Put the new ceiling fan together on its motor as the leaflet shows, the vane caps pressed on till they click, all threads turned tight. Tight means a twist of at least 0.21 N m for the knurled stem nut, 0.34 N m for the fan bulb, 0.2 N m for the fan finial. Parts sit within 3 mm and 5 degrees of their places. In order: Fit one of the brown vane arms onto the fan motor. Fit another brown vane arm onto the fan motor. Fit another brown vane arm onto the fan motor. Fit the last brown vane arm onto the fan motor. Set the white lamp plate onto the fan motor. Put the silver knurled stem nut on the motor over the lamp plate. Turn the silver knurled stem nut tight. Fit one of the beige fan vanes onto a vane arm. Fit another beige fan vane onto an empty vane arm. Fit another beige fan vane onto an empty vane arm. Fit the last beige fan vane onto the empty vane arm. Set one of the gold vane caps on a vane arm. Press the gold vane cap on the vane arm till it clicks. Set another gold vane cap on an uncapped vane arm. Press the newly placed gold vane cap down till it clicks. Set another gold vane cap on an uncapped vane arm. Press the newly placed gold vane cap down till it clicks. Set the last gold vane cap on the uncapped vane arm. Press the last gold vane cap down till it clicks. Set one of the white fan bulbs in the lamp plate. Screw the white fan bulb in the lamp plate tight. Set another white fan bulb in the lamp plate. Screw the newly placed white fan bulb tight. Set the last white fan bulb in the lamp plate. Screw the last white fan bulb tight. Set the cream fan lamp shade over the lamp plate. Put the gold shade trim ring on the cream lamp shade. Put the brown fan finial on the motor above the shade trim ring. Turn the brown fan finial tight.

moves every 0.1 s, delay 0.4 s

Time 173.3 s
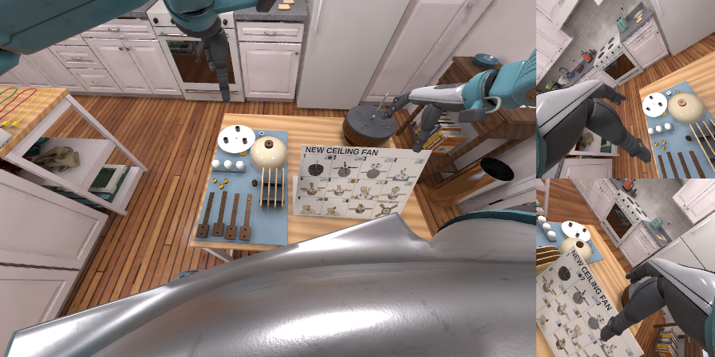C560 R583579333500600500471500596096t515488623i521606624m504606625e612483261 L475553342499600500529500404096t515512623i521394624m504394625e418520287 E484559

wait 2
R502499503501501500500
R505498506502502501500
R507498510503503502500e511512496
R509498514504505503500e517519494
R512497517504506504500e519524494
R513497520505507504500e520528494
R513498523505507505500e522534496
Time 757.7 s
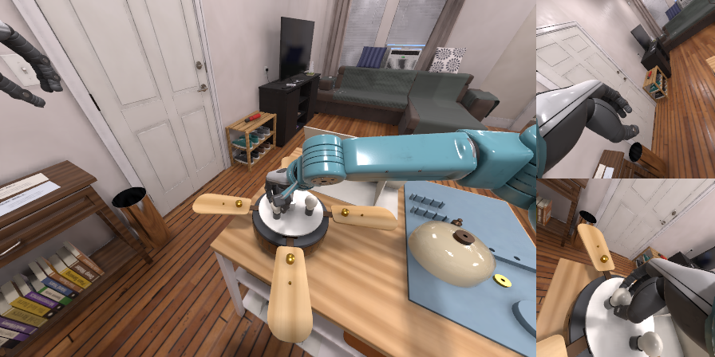C540 R506589333499600500449499586028t511524624i522568625m502565625e591533296 L403519332498594534505534406026t515474624i521432625m505432625e369524245 E500539

R500467499500508500500t504496501i500506500m502508500e495478498
R500452500500506500500t503500500i500501500m502503500
R502442500500500499500t502502500i500497500m501499500
R507441499499495499500 L500500500
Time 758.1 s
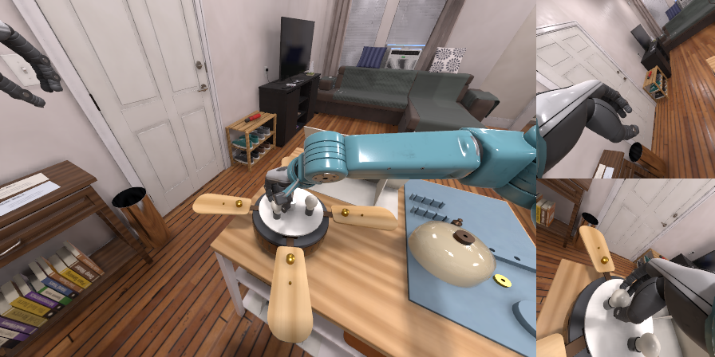C540 R506587333499600500451499587036t510521624i521573626m502570625e591532296 L403519332498594534505534406026t515474624i521432625m505432625e369524245 E500539

R521453498499493500500
R536471496500492500500
R551493494500492500500e545506474
R559509493500493500500
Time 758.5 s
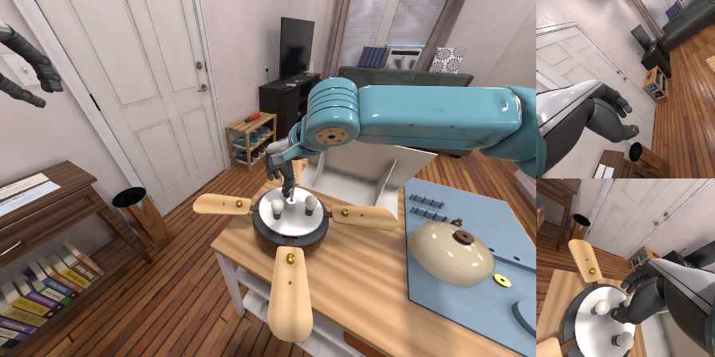C540 R507563332500600500454500589041t515519624i521575626m504574625e591520293 L403519332498594534505534406026t515474624i521432625m505432625e370524245 E500539

R563517493500493500500
R563519493500493499500
R563519493500493499500
R562518493499493499500
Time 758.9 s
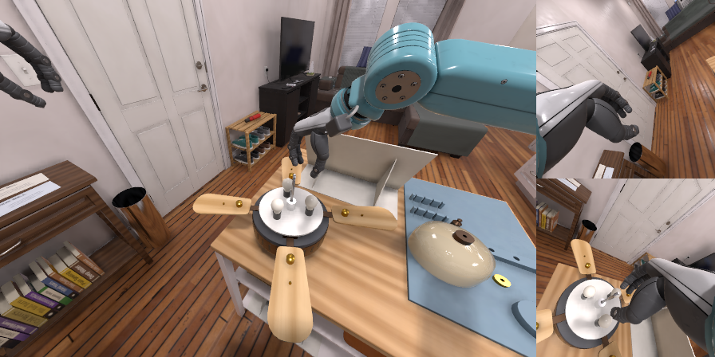C540 R527558330499600500444499583040t515519624i521574626m504574625e608522283 L403519332498594534505534406026t515474624i521432625m505432625e369524245 E500539

R563518493499493499500
R563518494500493500500
R563519493500493500500
R563519493500493499500
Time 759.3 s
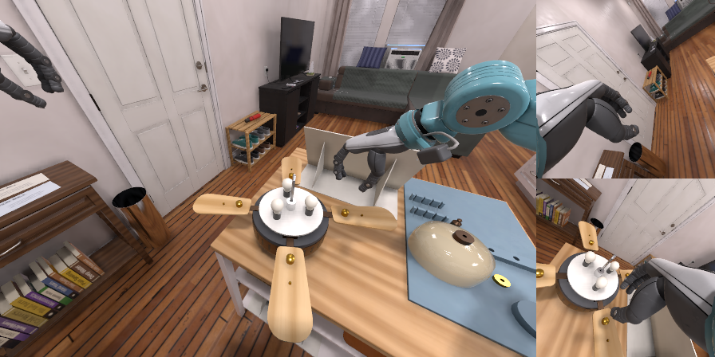C540 R554566328500600500436500576040t515519624i521574626m504574625e626532265 L403519332498594534505534406026t515474624i521432625m505432625e369524245 E500539

R563518493500493499500
R563518493500493499500
R563519493500493499500
R563519493500493499500
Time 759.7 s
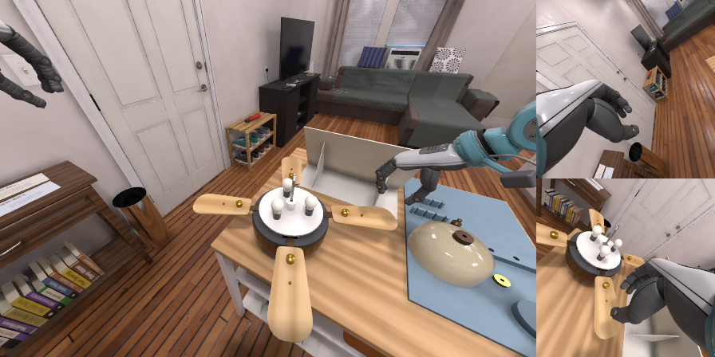C540 R581574325499600500428499570040t515519624i521574626m504574625e634539248 L403519332498594534505534406026t515474624i521432625m505432625e369524245 E500539

R563518494500493499500
R561518494500493499500
R555518494500493499500
R545517495500494499500
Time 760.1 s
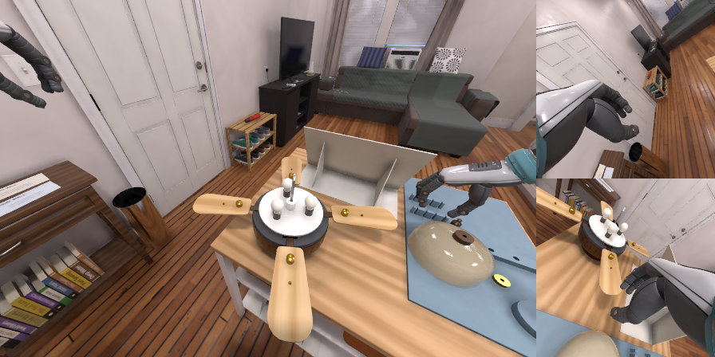C540 R605581322499600500422499563040t515519624i521574626m504574625e635541240 L403519332498594534505534406026t515474624i521432625m505432625e369524245 E500539

R527518497
R511519499
R503512500
hold
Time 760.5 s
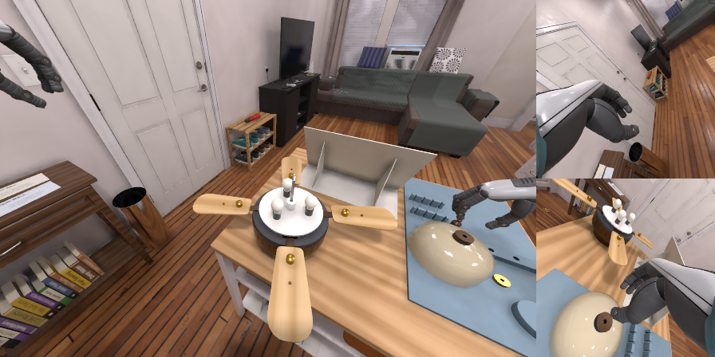C540 R631589320499600500416499554040t515519624i521574626m504574625e635542241 L403519332498594534505534406026t515474624i521432625m505432625e369524245 E500539

R500500500
hold
hold
R500507502t500494500i500506500m500506500
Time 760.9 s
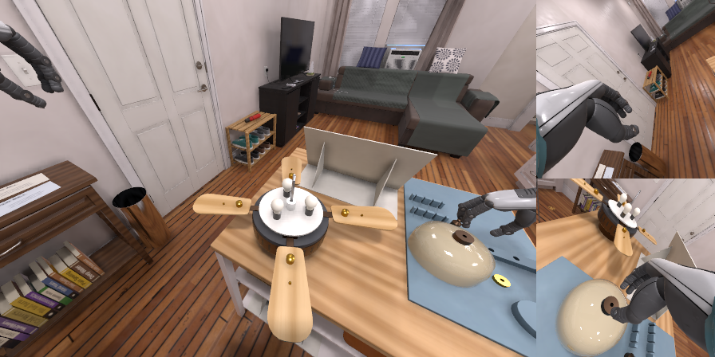C540 R634594319500600500416500554040t515519624i521574626m504574625e635543242 L403519332498594534505534406026t515474624i521432625m505432625e369524245 E500539

R501515504500499500500
R501521504
R501523502500499500500
R500521501i500501500m500501500
R500517501
R500511500
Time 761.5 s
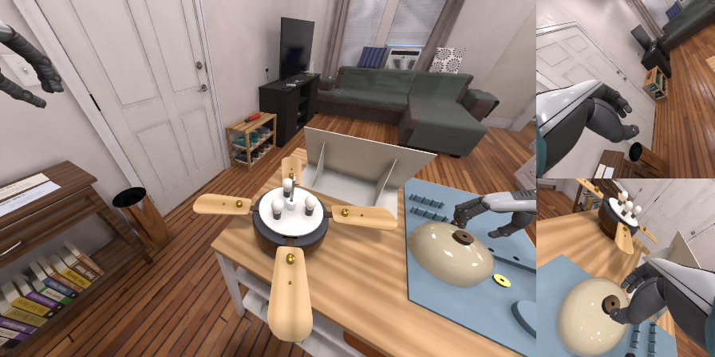C540 R634597320500600500415500553047t515516624i521578626m504578625e635544244 L403519332498594534505534406026t515474624i521432625m505432625e369524245 E500539

hold
hold
hold
hold
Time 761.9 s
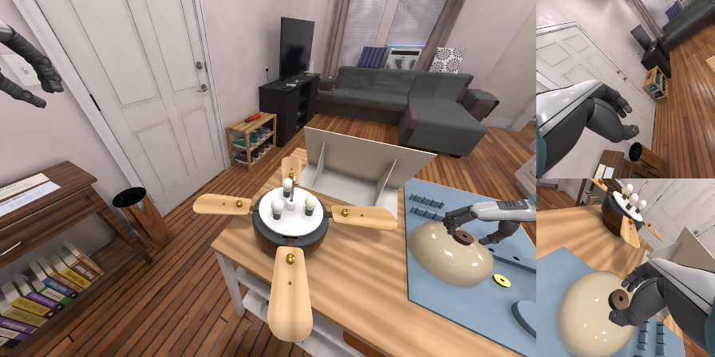C540 R635607321500600500415500553052t515514624i521580626m504580625e634546246 L403519332498594534505534406026t515474624i521432625m505432625e369524245 E500539

Rt500505500i500495500m500495500
hold
Rt500505500i500495500m500495500
Rt500504500i500494500m500495500
Rt500504500i500494500m500495500
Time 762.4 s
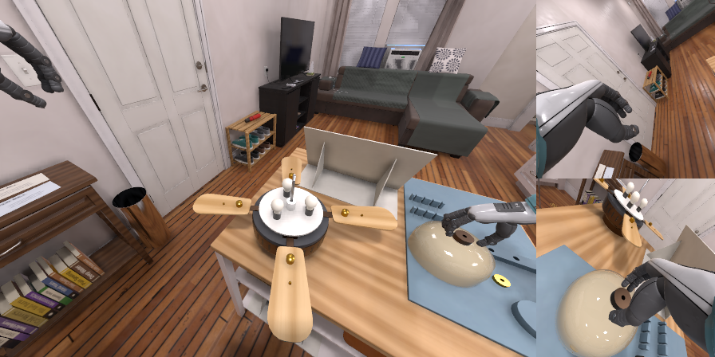C540 R635607321500600500415500553052t515514624i521580626m504580625e634546246 L403519332498594534505534406026t515474624i521432625m505432625e369524245 E500539

Ri500494500m500495500
Rt500503500i500497500m500495500
Rt500504500i500500499m500495500
Rt500499500i500498500m499500500
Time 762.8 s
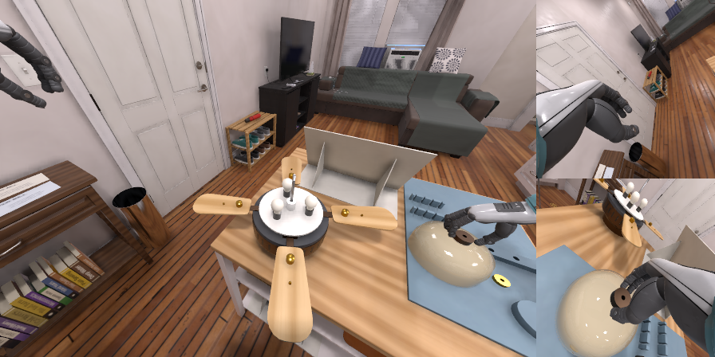C540 R635607321500600500415500553038t515520624i521572626m504573625e634546246 L403519332498594534505534406026t515474624i521432625m505432625e369524245 E500539

Rt501507499i500493499m500498499
Rt501514497i499488498m500496498
Rt501515497
Rt501515497m500495499
Ri500490497
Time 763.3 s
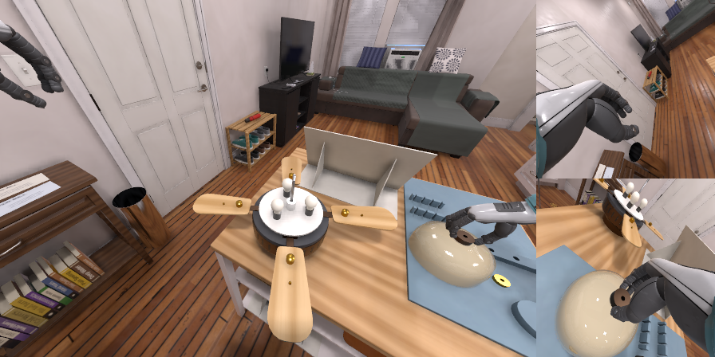C540 R635607321500600500415500553034t515521624i521570626m504570625e634546246 L403519332498594534505534406026t515474624i521432625m505432625e369524245 E500539

hold
hold
hold
hold
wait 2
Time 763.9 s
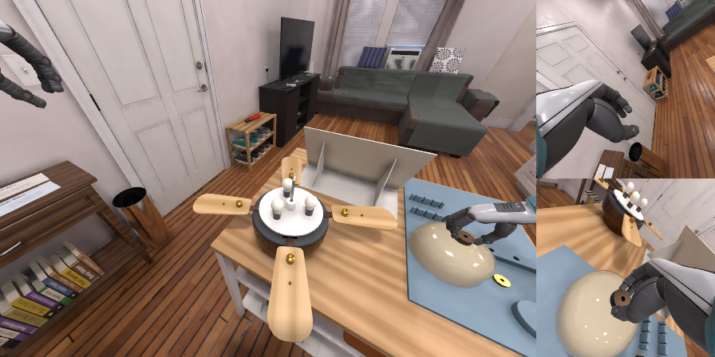C540 R635607321500600500415500553031t515522624i522568625m504568625e634546246 L403519332498594534505534406026t515474624i521432625m505432625e369524245 E500539

R500490500
R498477500
R491461502t501516496m501495498
R482448503t501517496i499489497
R476441504t502519495i499488497m501494498
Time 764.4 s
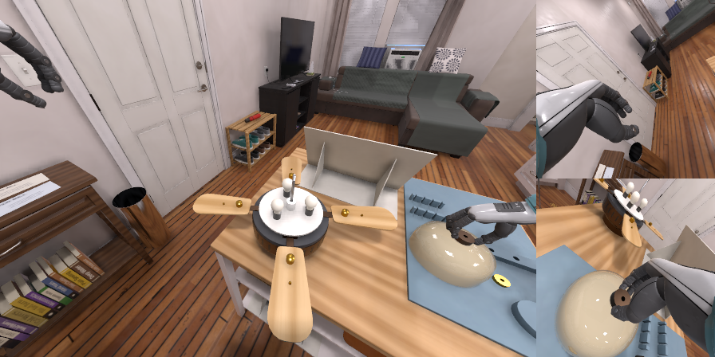C540 R635606321500600500415500553031t515522624i522568625m504568625e634546245 L403519332498594534505534406026t515474624i521432625m505432625e369524245 E500539

R473439505t502521495i499486497m500493498
R471438505
R470438505i499486496
R471439505e496485517
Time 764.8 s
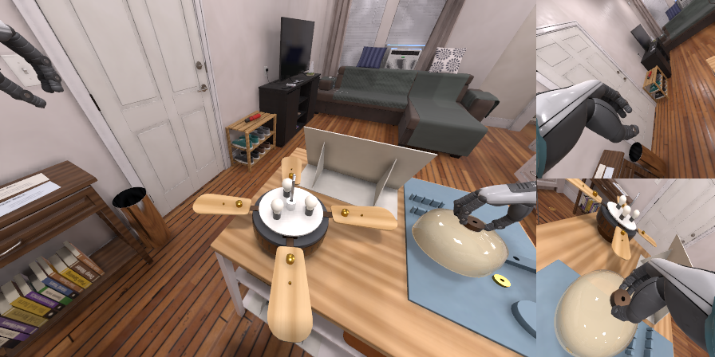C540 R628586322501600500415500553031t515522624i522568625m504568625e635542243 L403519332498594534505534406026t515474624i521432625m505432625e369524245 E500539

R470440506
R464443507
R457450508
R448465510
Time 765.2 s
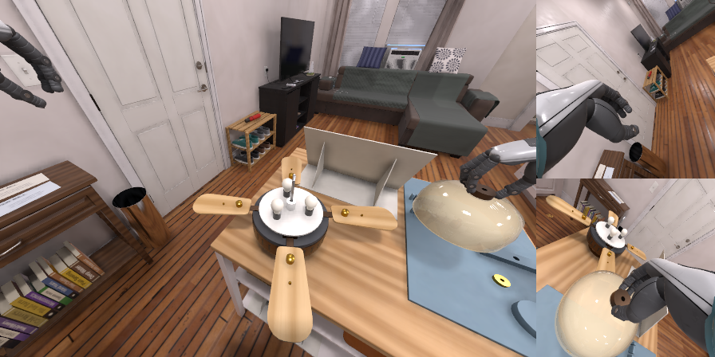C540 R617563324501600500415500553031t515523624i522567626m504568625e634539247 L403519332498594534505534406026t515474624i521432625m505432625e369524245 E500539

R439480511e487489522
R435492512e487490521
R434498512e485491523
R433500512e481492527
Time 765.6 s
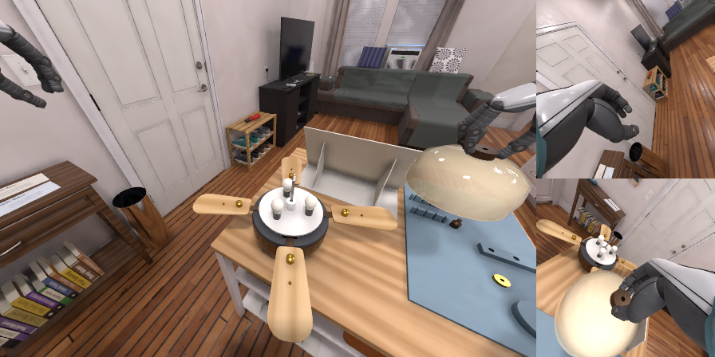C540 R598539327501600500415501553030t515522624i522567626m504568625e628530260 L403519332498594534505534406026t515474624i521432625m505432625e369524245 E500539

R433500512e478492528
R433500512e474490529
R433499512e470489529
R433499512e465489530
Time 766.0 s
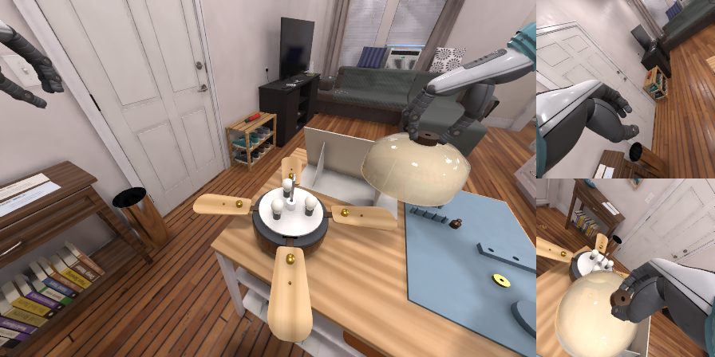C540 R573537331501600500415501553030t515522624i522567626m504568625e624527267 L403519332498594534505534406026t515474624i521432625m505432625e369524245 E500539

R434500512e461489529
R438500512e461491525
R446501510e464493520
R464507507e476498513
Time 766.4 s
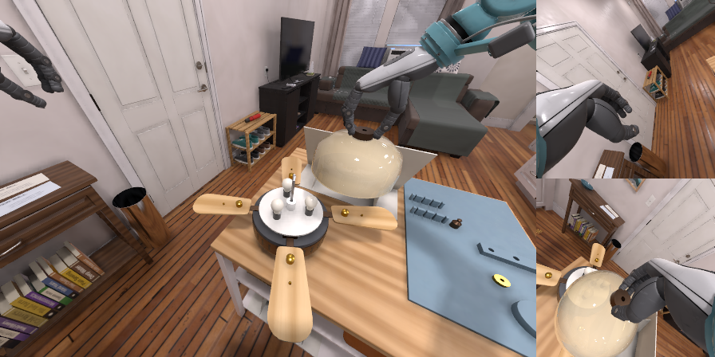C540 R541537337501600500415501553030t515522624i522567626m504568625e608521283 L403519332498594534505534406026t515474624i521432625m505432625e369524245 E500539

R482511504e490502506
R495509501
hold
hold
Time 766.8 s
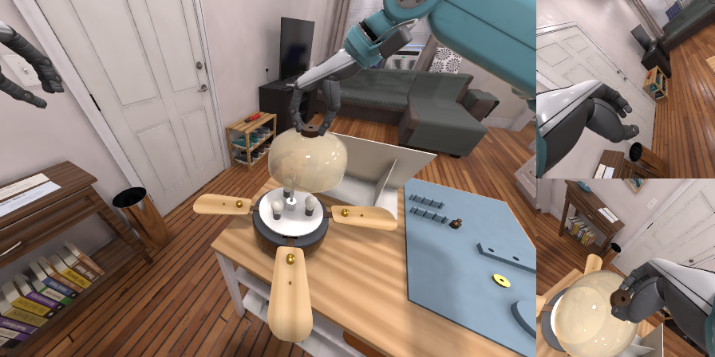C540 R519539341501600500415501553030t515522624i522567626m504568625e593519292 L403519332498594534505534406026t515474624i521432625m505432625e370524245 E500539

hold
hold
R500506500
R499514500
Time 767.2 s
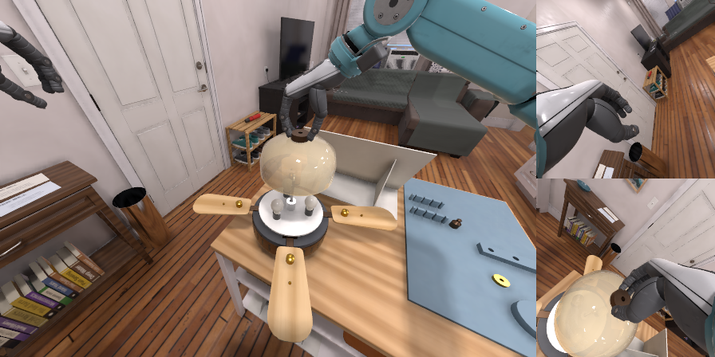C540 R517541341500600500415500553030t515522624i522567626m504568625e593519292 L403519332498594534505534406026t515474624i521432625m505432625e369524245 E500539

R499521500
R499525500501500500500
R499527500
R499527500
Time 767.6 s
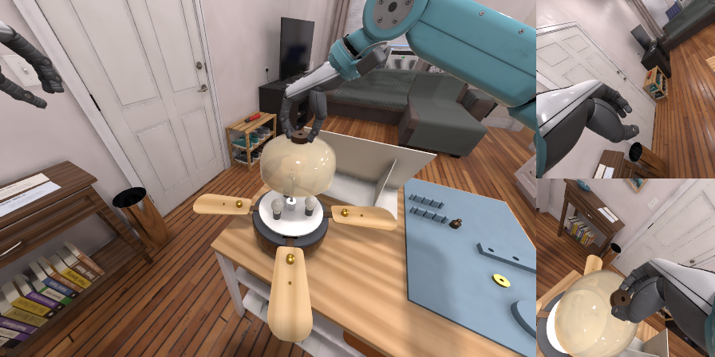C540 R517544341500600500415500553030t515522624i522567626m504568625e594521292 L403519332498594534505534406026t515474624i521432625m505432625e369524245 E500539

R499528500
R500527500t503521495i498487496
R500522500e504506499
R500517500e503504499
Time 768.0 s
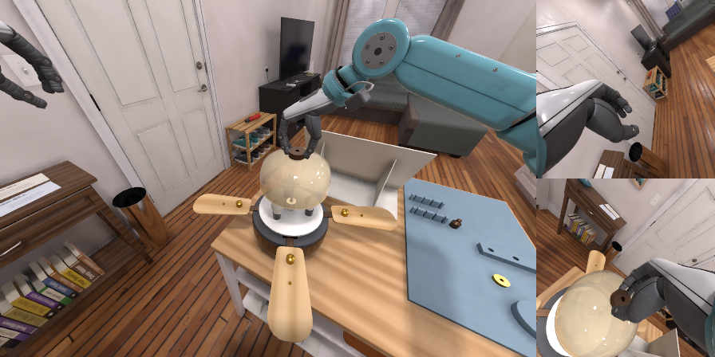C540 R516555341500600501415500553030t515522624i522567626m504568625e596527293 L403519332498594534505534406026t515474624i521432625m505432625e369524245 E500539

R500509499
hold
R500499500
hold
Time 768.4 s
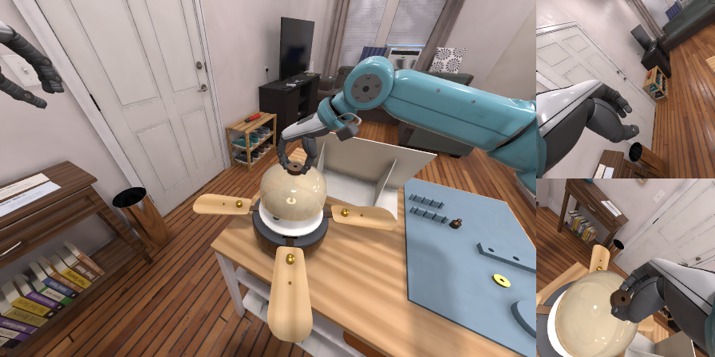C540 R516565341500600501415500553031t515522624i521568626m504568625e597531292 L403519332498594534505534406026t515474624i521432625m505432625e369524245 E500539

hold
R500500500
R500502500500500499500
R500503500
R500504500
R500505500
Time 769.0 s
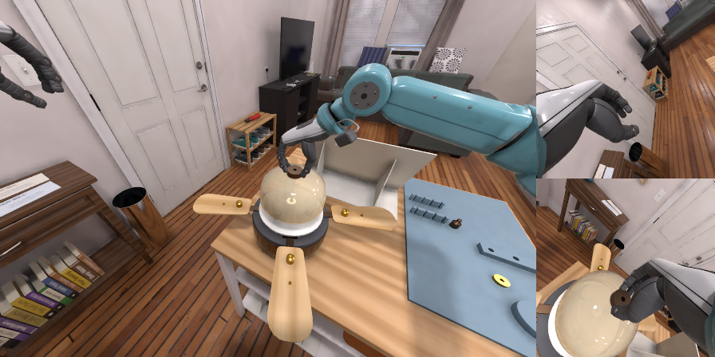C540 R516566341500600501415500553031t515522624i521568626m504568625e598531292 L403519332498594534505534406026t515474624i521432625m505432625e369524245 E500539

R501505500
R500504500
R500504500t501521494
R500505500
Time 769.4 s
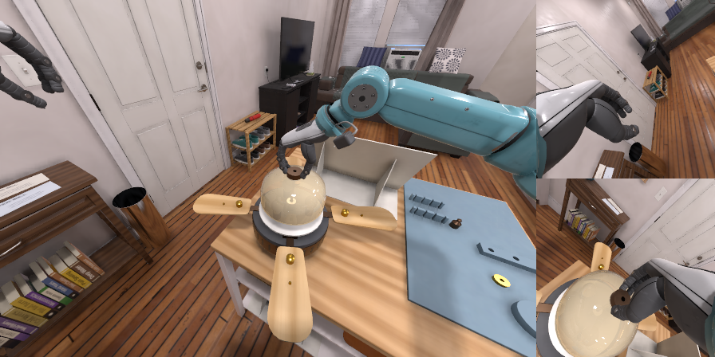C540 R516568341501600501415501553031t515522624i521568626m504568625e598532293 L403519332498594534505534406026t515474624i521432625m505432625e369524245 E500539

R500505500
R500505500
R500505500
R500505499
